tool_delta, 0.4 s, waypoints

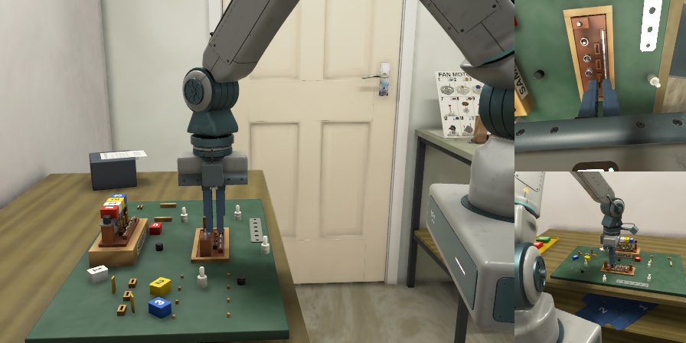R -72 290 783, 0 100 0, 100 0 6, 6. Base. Camera 354, 0 25 97, 100 0 0

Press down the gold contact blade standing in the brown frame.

R501506509500500500502 B500500500
